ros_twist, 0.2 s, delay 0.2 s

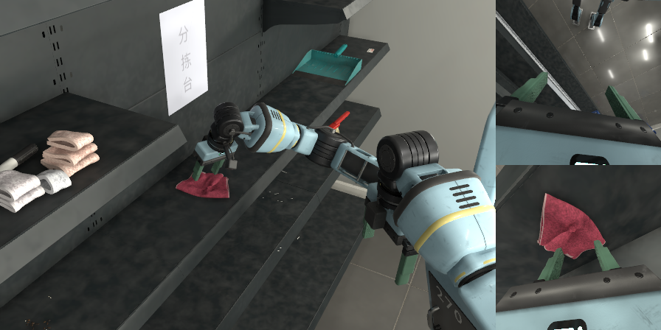R 538 -600 1176, 26 -29 -92, 90 43 12, 58. L 325 -21 1347, 0 0 -100, 0 100 0, 110. Camera 735 515 1949, -23 -80 -55, -96 27 1

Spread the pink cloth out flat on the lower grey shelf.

right_twist: {linear: {x: -0.017, y: -0.020, z: -0.001}, angular: {x: 0.36, y: -0.03, z: -0.57}}
right_gripper: {position: 0.058}
left_twist: {linear: {x: 0.000, y: 0.000, z: 0.000}, angular: {x: 0.00, y: 0.00, z: 0.00}}
left_gripper: {position: 0.110}
